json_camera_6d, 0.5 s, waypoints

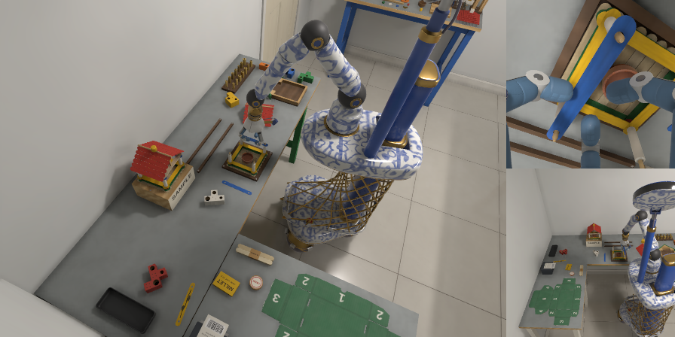R 2 -130 1456, -3 60 80, -43 71 -55, 32, tips 0 -25 133, 20 12 132, -20 12 132. Base. Camera 1183, 3 -60 -80
{"arm": {"position": [0.002, -0.130, 1.456], "rotation": [0.902, 0.360, -0.237, -0.430, 0.714, -0.553], "gripper": 0.032, "thumb": [0.000, -0.025, 0.133], "index": [0.020, 0.012, 0.132], "middle": [-0.020, 0.012, 0.132]}, "base": [0.000, 0.000, 0.000]}

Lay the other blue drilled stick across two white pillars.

{"arm": {"position": [-0.008, -0.086, 1.381], "rotation": [0.902, 0.360, -0.238, -0.431, 0.714, -0.552], "gripper": 0.035, "thumb": [0.000, -0.026, 0.133], "index": [0.022, 0.012, 0.132], "middle": [-0.022, 0.013, 0.132]}, "base": [0.000, 0.000, 0.000]}
